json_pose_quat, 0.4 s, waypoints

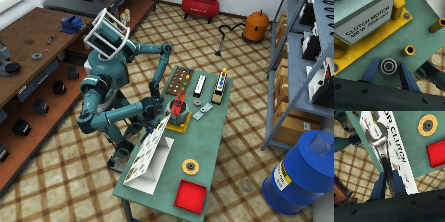R 430 -346 1101, 0 0 -100, 98 -20 0, 17. L 353 59 777, 30 -39 -87, -79 -62 0, 45. Base. Camera 699 -1061 2150, -16 63 -76, 96 29 4
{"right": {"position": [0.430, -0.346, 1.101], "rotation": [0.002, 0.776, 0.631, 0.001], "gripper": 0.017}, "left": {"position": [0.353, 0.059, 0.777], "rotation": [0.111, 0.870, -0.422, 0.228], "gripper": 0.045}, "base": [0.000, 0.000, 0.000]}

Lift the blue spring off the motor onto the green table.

{"right": {"gripper": 0.000}, "left": {"position": [0.353, 0.059, 0.791]}}
